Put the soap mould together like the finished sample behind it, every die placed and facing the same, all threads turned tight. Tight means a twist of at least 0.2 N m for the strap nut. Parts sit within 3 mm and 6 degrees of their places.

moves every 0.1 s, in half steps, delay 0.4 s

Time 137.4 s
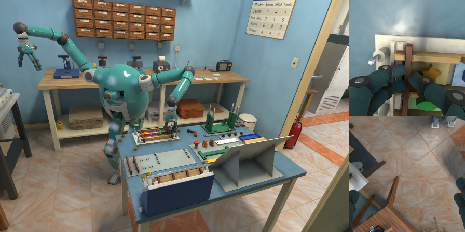C527 R266605585500600499597500476126t500425646i512574647m488574647e294567652 L509695560504600501407504462002t500510644i512491646m488491646e534599618

L500500500t500502500i500498500m500498500
Lt500503500i500498500m500498500
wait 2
Li500497500m500498500
L500496500
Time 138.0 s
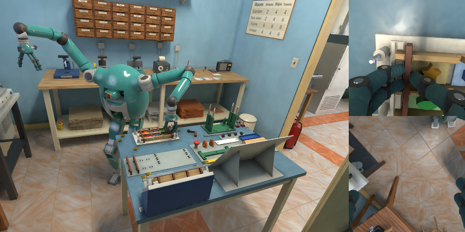C527 R266605585500600499597500476126t500425646i512574647m488574647e294567652 L509695560504600502407504462007t500513645i512489647m488489646e534599618

L500478500t500501501e500504518
L497458497t500505501i500495500m500495501
L487454479
L479460457m500495500
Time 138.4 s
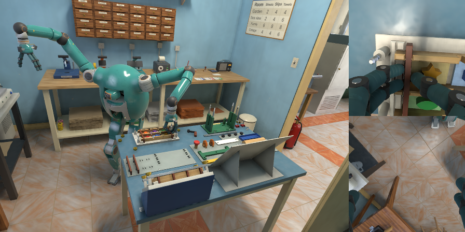C527 R266605585500600499597500476126t500425646i512574647m488574647e294567652 L509695560504600502407504462009t500514645i512488647m488488646e534599618

L469478437
L461494425498500501500
L458500420
L459498419
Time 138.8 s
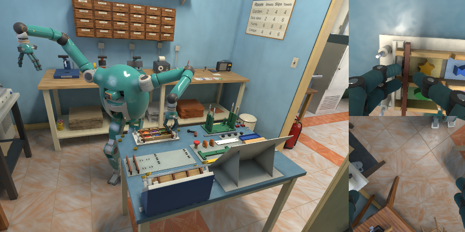C527 R266605585500600499597500476126t500425646i512574647m488574647e294567652 L508688559504600501408504462017t500518646i512484647m488484647e534600620

L460498421
L459500422500500503500
L459500422
L459500422
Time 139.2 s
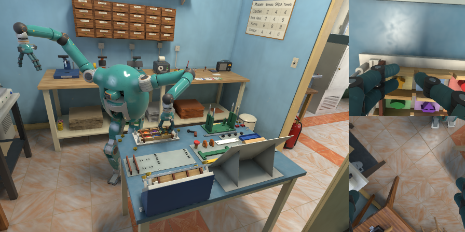C527 R266605585500600499597500476126t500425646i512574647m488574647e294567652 L499685541504600501407504462020t500519646i512482647m488481646e533603598

L460498421e466514424
L460500421e461510428
L459498422498500501500e458508433
L459500422498500501500e455512436
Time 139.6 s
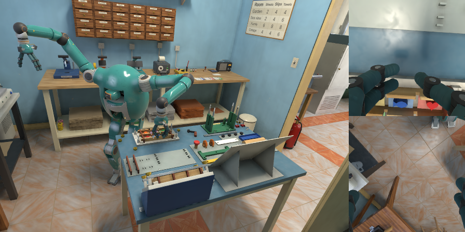C527 R266605585499600499597500476126t500425646i512574647m488574647e294567652 L492685525502600501407503462020t500519646i512482647m488481646e530606584

L459498419e451514437
L460500421e445516439
L459500422498502501500e442518442
L459500422
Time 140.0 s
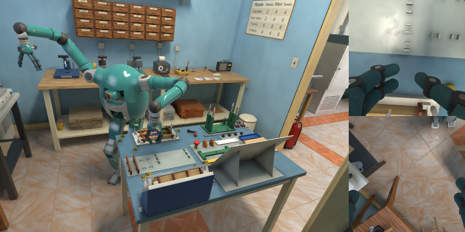C527 R266605585500600499597500476126t500425646i512574647m488574647e294567652 L483685508502600501407502462020t500519646i512482647m488481646e521609568

L459500422
L460498423
L468498435497500500500
L478500450
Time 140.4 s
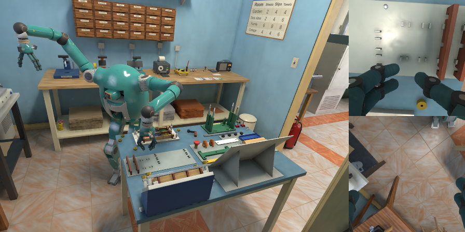C527 R266605585499600499597500476126t500425646i512574647m488574647e294567652 L473684488501600501407501463020t500519646i512482647m488481646e505614550

L489500472
hold
hold
L500500500
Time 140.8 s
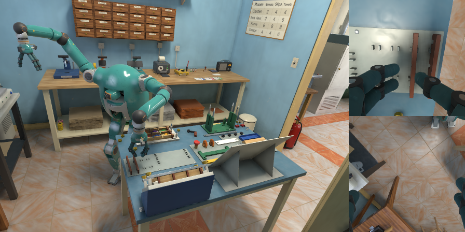C527 R266605585500600499597500476126t500425646i512574647m488574647e294567652 L465684473500600501407501463020t500519646i512482647m488481646e490618541

L500504500
L501524502
L501544504500498503500
L500550503
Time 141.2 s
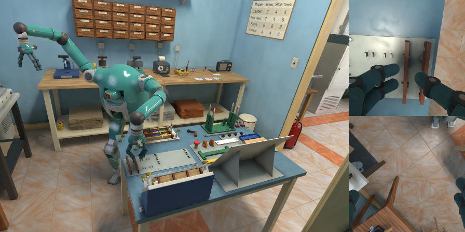C527 R266605585500600499597500476126t500425646i512574647m488574647e294567652 L464684470501600500407501463020t500519646i512482647m488481646e489618540

L501546502t500495500i500504500m500503500
L500538500t500494500i500505500m500504500
L500526500i500505500
L500514500t500494500i500505500m500504500
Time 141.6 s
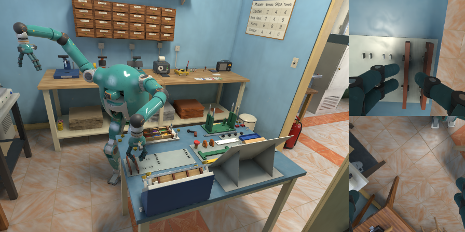C527 R266605585500600499597500476126t500425646i512574647m488574647e294567652 L464691471500600500407500462020t500519646i512482647m488481646e489622540

Lt500494500i500505500m500504500
Li500505500m500504500
Lt500499500i500501500m500504501
Lm500505500
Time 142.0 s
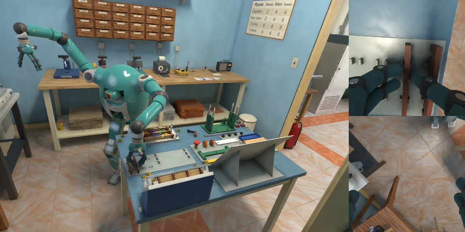C527 R266605585500600499597500476126t500425646i512574647m488574647e294567652 L464698471499600500407499462011t500514646i512486647m488485646e489625540

Lt500491496i500507497m500505498
Lt500482491i500513494m500510495
Lt500476487i500518492m500514493
L500496500t500478488m500515493
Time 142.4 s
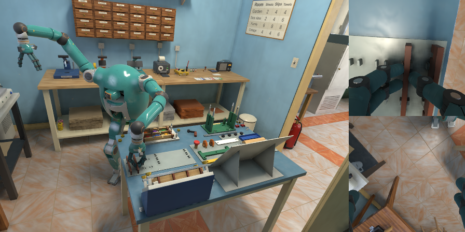C527 R266605585500600499597500476126t500425646i512574647m488574647e294567652 L464698471499600500407499462006t500511646i512488647m488488647e489625540

L500480500t500480489
L501460502
L502434506
L505418515
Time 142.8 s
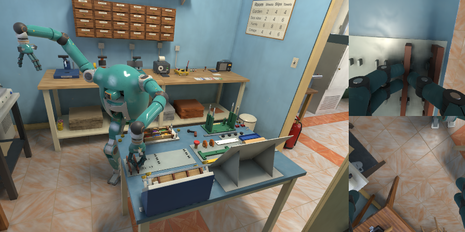C527 R266605585500600499597500476126t500425646i512574647m488574647e294567652 L464698471499600500407499462002t500509645i512489647m488489647e489625540

L518434548502500499500
L531466584e584458554
L539488604502500499500e594466569
L539496609e588476572
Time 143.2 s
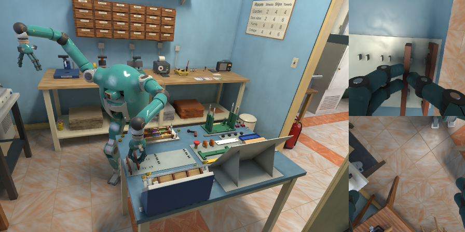C527 R266605585500600499597500476126t500425646i512574647m488574647e294567652 L464690471499600500407499462002t500508645i512489647m488489646e491621541

L540502611e577478576
L540502608503500500500
L540502608503500497500
L539500609
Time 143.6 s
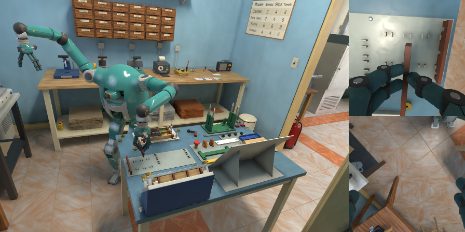C527 R266605585500600499597500476126t500425646i512574647m488574647e294567652 L471680490501600499407501462002t500508645i512489647m488489646e511611556

L539500609
L540502608503500500500
L540502608504500499500m500516492
L539502606
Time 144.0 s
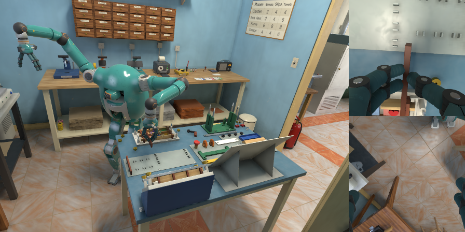C527 R266605585500600499597500476126t500425646i512574647m488574647e294567652 L480680514502600500407502462002t500508645i512489647m488489646e525607574

L536506596e521492598
L530512580502500499500
L518526548
L507534520
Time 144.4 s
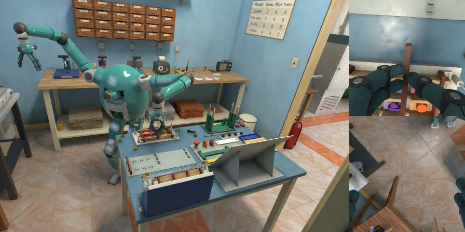C527 R266605585500600499597500476126t500425646i512574647m488574647e294567652 L487680536503600501407503462002t500508645i512489647m488489646e532604591

L502524506
hold
hold
hold
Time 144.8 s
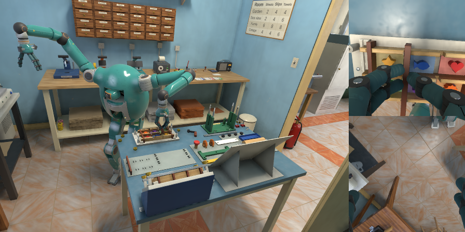C527 R266605585500600499597500476126t500425646i512574647m488574647e294567652 L494684553503600501407503462002t500508645i512489647m488489646e535602608

L499504498
L499512498502498499500
L499518498
L500520500
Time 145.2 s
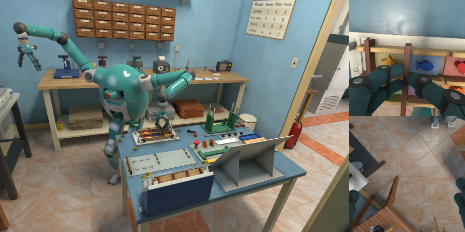C527 R266605585500600499597500476126t500425646i512574647m488574647e294567652 L494686554503600502407504462002t500508645i512489647m488489646e535602608

L500520500
L500520500
L500520500
L500518500
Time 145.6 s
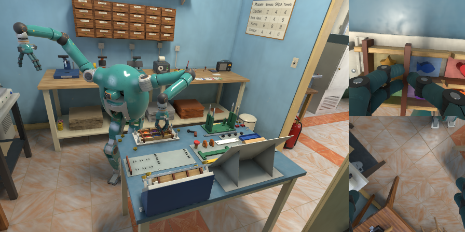C527 R266605585500600499597500476126t500425646i512574647m488574647e294567652 L493689553504600503408504462002t500508645i512489647m488489646e535602605

L500516500
L500514500
L500508500
hold
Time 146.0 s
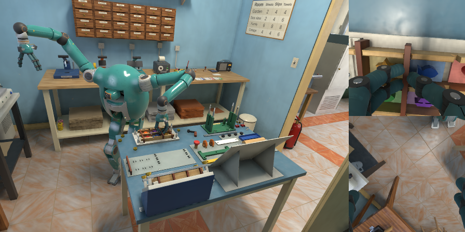C527 R266605585500600499597500476126t500425646i512574647m488574647e294567652 L493693553504600503408504461002t500508645i512489647m488489646e534602603

Lt500481490
hold
hold
L500500500
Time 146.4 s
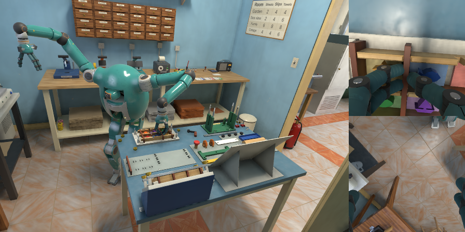C527 R266605585500600499597500476126t500425646i512574647m488574647e294566652 L493695553504600502408504462002t500508645i512489647m488489646e534602602

L500498500t500486493i500513494m500512494
L500498500t500495498i500505498m500504498
Lt500501500i500499500m500499500
Lt500502500i500498500m500498500
Lt500503500i500497500m500497500
Li500497500
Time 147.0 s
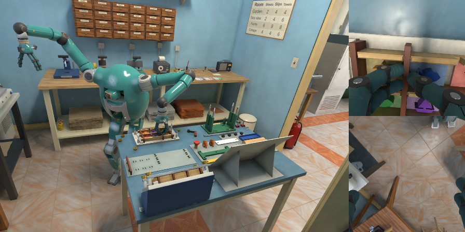C527 R266605585500600499597500476126t500425646i512574647m488574647e294567652 L493695553504600502408504462002t500508645i512489647m488489646e534602602

Lm500498500
Li500499500m500501500
L500496500
L500478500t500502500
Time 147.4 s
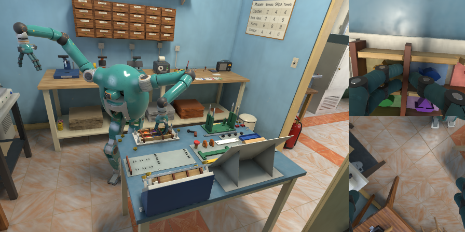C527 R266605585500600499597500476126t500425646i512574647m488574647e294567652 L493695553504600502408504462009t500512645i512486647m488486646e534602602

L500460497t500506500i500498500m500497500
L493456482t500507500i500496500m500496500
L481460463
L472476443498500501500
L467492428
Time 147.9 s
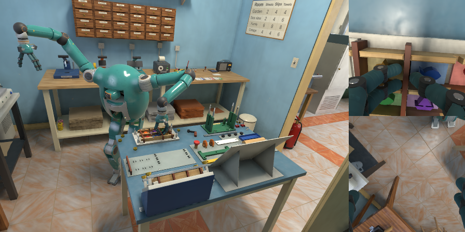C527 R266605585500600499597500476126t500425646i512574647m488574647e294567652 L493693553504600502408504462010t500513645i512485647m488486646e534602603

L465500422
L465500422
L466500424500500503500m500499500
L465498422
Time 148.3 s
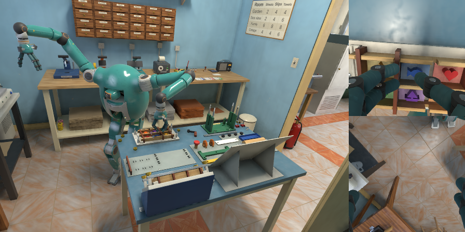C527 R266605585500600499597500476126t500425646i512574647m488574647e294567652 L490685546503600502408504461020t500519645i512482647m488483646e534603599

L465498422
L465500422e459506435
L466500424497502500500e458504439
L465496422
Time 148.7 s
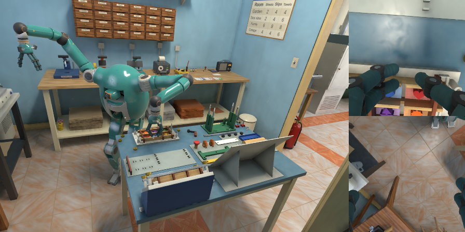C527 R266605585500600499597500476126t500425646i512574647m488574647e294567652 L482685529502600502408503462021t500520645i512481647m488482646e529606581

L466498424498500501500
L466502424
L466500424498500501500
L464500425
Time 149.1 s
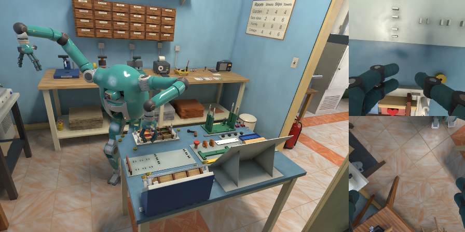C527 R266605585500600499597500476126t500425646i512574647m488574647e294567652 L474684509502600501407502462021t500520645i512481647m488482646e517609562

L464498425
L465498422
L465500422496500501500
L467500425
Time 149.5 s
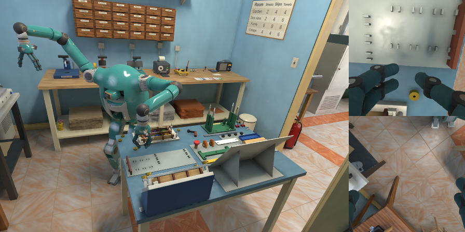C527 R266605585499600499597500476126t500425646i512574647m488574647e294567652 L466684492501600501407501462021t500520645i512481647m488481646e505613550

L473498436
L479498452
L491500474
L499500493500500500500
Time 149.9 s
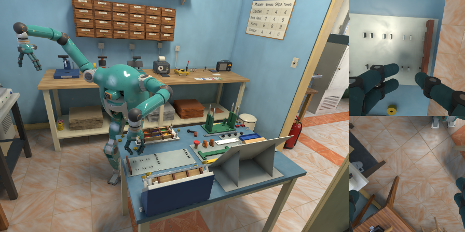C527 R266605585499600499597500476126t500425646i512574647m488574647e294567652 L458684475500600501407500462021t500520645i512481647m488481646e488618540

hold
hold
hold
hold
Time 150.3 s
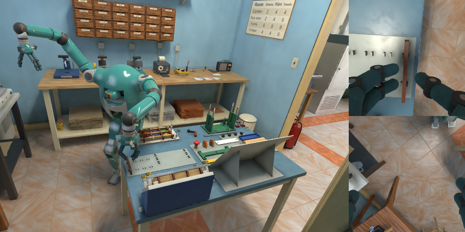C527 R266605585500600499597500476126t500425646i512574647m488574647e294567652 L454684467500600500407500462021t500520645i512481647m488481646e479620537

L501524502
L501548504
L500554503
L500546500t500496500i500505499m500503500
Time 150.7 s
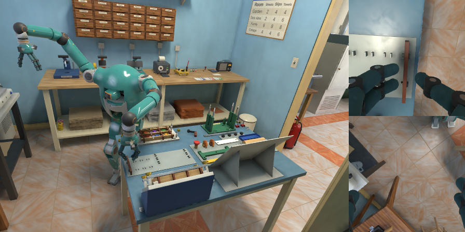C527 R266605585500600499597500476126t500425646i512574647m488574647e294567652 L454684467500600500407500463021t500520645i512481647m488481646e479620537

L500536500t500495500i500506499m500504500
L500528500t500495500i500506500
L500514500t500495500i500505500m500504500
Lt500495500i500504500m500504500
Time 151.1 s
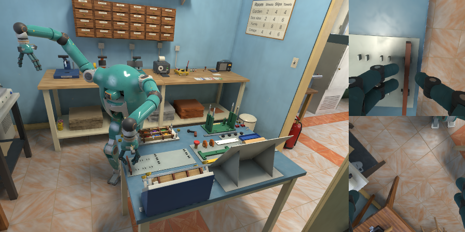C527 R266605585500600499597500476126t500425646i512574647m488574647e294567652 L455694467500600500407500463020t500519645i512482647m488482646e479625536

Lt500495500i500505500m500504500
Lt500495500i500505500m500504500
Lt500501500i500500499m500504500
Lt500498499i500502499m500501500
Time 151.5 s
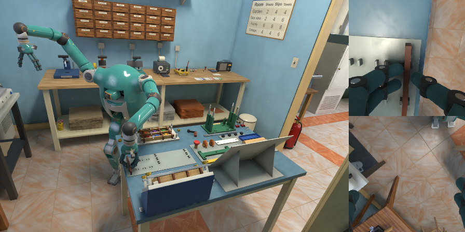C527 R266605585500600499597500476126t500425646i512574647m488574647e294567652 L455698467500600500407500463010t500513645i512488647m488486646e479627536

Lt500490496i500508497m500505498
Lt500482491i500513495m500510495
L500498500t500478488i500517492m500515492
L500484500m500515493
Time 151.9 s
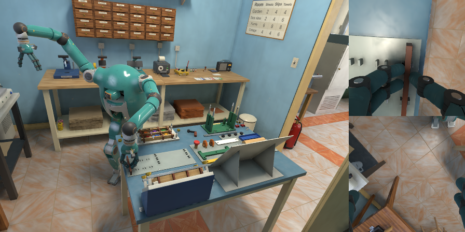C527 R266605585500600499597500476126t500425646i512574647m488574647e294567652 L455698467500600500407500462006t500512646i512489647m488489647e479627536

L500464500t500480489i500517492
L500442500e504462505
L500428500m500515493
L500436500
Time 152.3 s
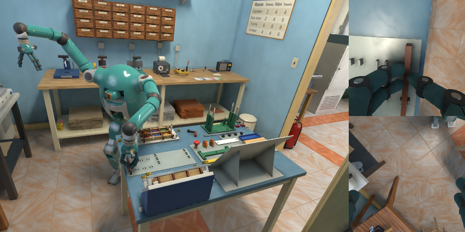C527 R266605585500600499597500476126t500425646i512574647m488574647e294567652 L455697467500600500407500462002t500509645i512490646m488489646e479626536

L500454500500500500500
L500476500
L500492500
hold
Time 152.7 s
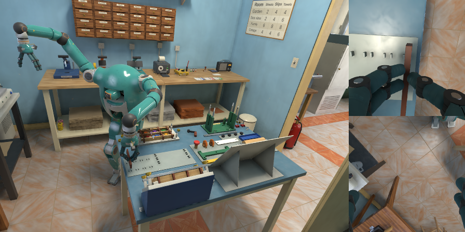C527 R266605585500600499597500476126t500425646i512574647m488574647e294567652 L455685467500600500407500463002t500509645i512490646m488490646e480620537

hold
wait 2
B499499505
B496497519
L500500500 B493493537
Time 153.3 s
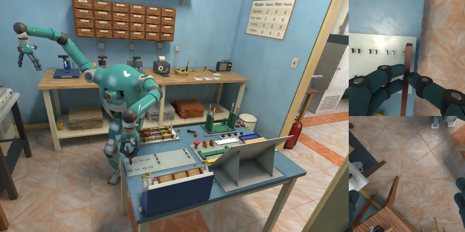C527 R266605585500600499597500476126t500425646i512574647m488574647e294567652 L455680467500600500407500463002t500509645i512490646m488490646e480617537

B491490550
B490490553
B491491547
B494493533
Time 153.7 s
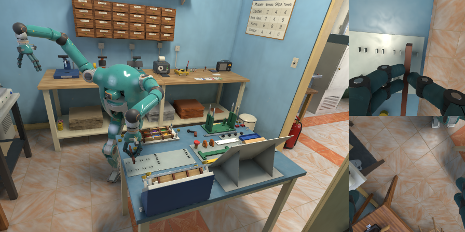C527 R269605579500600499598500482126t500425646i512574647m488574647e293567647 L464680472500600500410500457002t500509645i512490646m488490646e485617543

B497497514
hold
hold
hold
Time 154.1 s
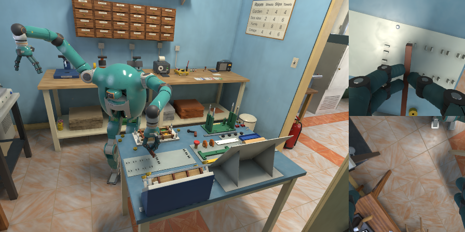C527 R276605566500600499600500495126t500425646i512574647m488574647e291567638 L483680486500600500416500446002t500509645i512490646m488490646e494617557

hold
hold
L496500525500502500500
L494500554500506500500
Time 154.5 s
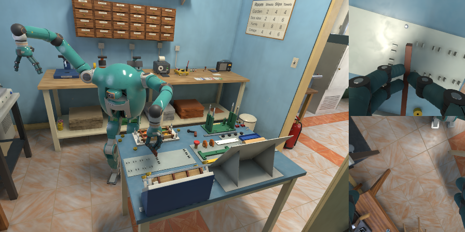C527 R277605565500600499600500496126t500425646i512574647m488574647e291567636 L485680487500600500417500445002t500509645i512490646m488490646e496617561

L493498582502508499500
L491500597502508499500
L488500610502510499500
L484500619502512499500
L485498623503512498500
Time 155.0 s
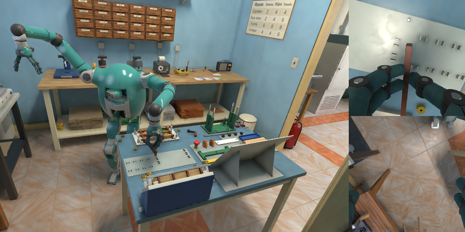C527 R277605565500600499600500496126t500425646i512574647m488574647e291567636 L484680495501600500415500447002t500509645i512490646m488490646e506614568

L486500625504512500500e545478567
L488504617504512500500
L487508608503510498500t500481490m500516493
L490520577502506499500
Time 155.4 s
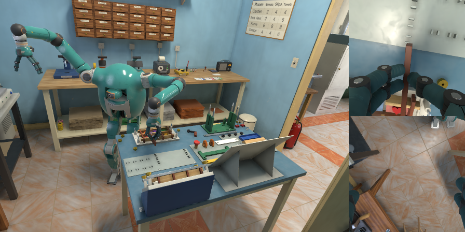C527 R277605565500600499600500496126t500425646i512574647m488574647e291567636 L481680520502600500411502454002t500509645i512490646m488490646e521609583

L496534537503504501500
L500530512
L499514503
hold
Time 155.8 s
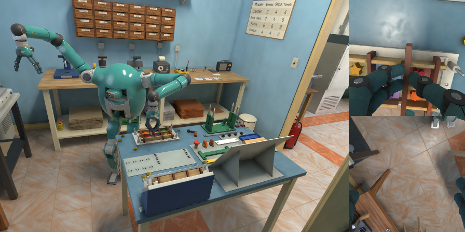C527 R277605565500600499600500496126t500425646i512574647m488574647e291567636 L479681542504600501408504461002t500509645i512490646m488490646e527607593

hold
L501506497500498500500
L501512497499496498500
L500518500
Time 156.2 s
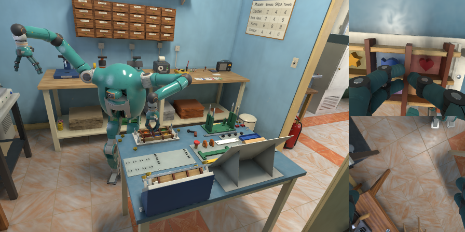C527 R277605565500600499600500496126t500425646i512574647m488574647e291567636 L478686547503600502407504462002t500509645i512490646m488490646e528608595

L498520501
L500520500
L502520499
L500520500
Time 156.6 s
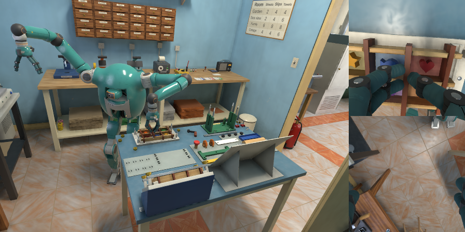C527 R277605565500600499600500496126t500425646i512574647m488574647e291567636 L478688547504600502408505461002t500509645i512490646m488490646e528609594

L500518500
L500516500
L500514500
hold
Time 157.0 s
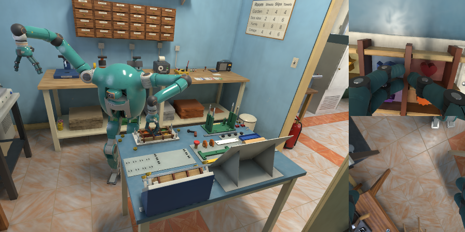C527 R277605565500600499600500496126t500425646i512574647m488574647e291567636 L478693547504600502408505461002t500509645i512490646m488490646e528611593

hold
hold
L501502502
L501498502t500486494i500513495m500512495
